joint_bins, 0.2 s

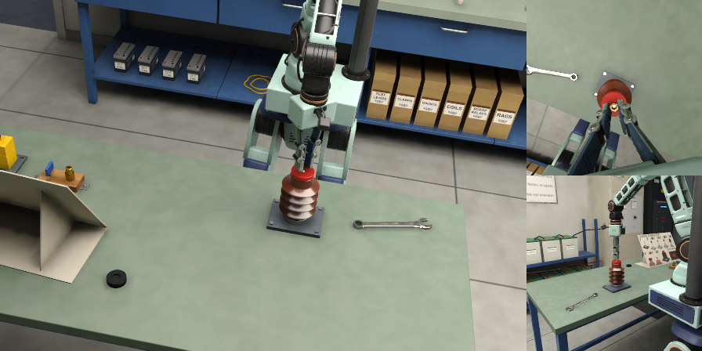R joints -27 15 -19 108 6 57 -39, 462 77 199, 1 0 -100, 69 -72 1, 16. Torso joints 371. Base. Camera 1736 217 1205, -75 -14 -64, -25 97 8

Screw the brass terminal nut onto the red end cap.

113 130 110 128 134 129 207 12 128 128 128 128
